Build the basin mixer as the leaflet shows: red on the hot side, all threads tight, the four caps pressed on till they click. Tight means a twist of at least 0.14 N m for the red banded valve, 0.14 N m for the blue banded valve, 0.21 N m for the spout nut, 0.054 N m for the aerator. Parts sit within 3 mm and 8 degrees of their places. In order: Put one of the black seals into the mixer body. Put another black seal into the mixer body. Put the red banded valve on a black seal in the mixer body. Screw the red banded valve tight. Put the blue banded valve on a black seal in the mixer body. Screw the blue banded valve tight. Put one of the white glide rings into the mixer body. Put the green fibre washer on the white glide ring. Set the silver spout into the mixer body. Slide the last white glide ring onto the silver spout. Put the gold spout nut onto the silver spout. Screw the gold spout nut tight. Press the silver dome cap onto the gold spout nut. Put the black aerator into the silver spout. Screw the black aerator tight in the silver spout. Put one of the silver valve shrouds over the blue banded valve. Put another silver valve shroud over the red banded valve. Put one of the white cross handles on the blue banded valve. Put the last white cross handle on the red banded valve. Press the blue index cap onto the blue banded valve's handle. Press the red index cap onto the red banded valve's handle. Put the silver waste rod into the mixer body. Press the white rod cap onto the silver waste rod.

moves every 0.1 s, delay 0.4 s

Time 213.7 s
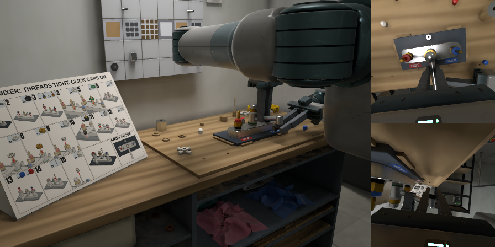C518 R579587505420534451553500415022e709535516 L570584521500600500582500558017e504515465

hold
hold
R499499498500499500520 L499499498500500500517
hold
hold
L500499499
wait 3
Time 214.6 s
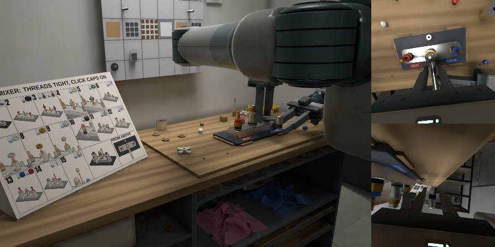C518 R578588505420534450553500415042e709535516 L570584520499600500582500557034e504515465

hold
hold
hold
R507497502 L500490498
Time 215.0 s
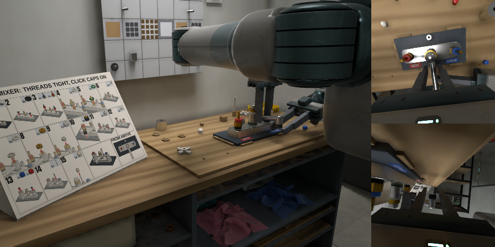C518 R578587505421534450553500415042e708535516 L570584521500600500582500558034e504515465

R514494508501499499500 L498480498
R525491518504495495500 L492462499
R532490527508489490500 L483450499
R532493538515479482500 L466452499504500502500
R529497548523470475500e455474534 L448463500508500505500
R523500559529465472500e437471542 L435483501511500507500
R519500567533464472513 L428500503511500508521
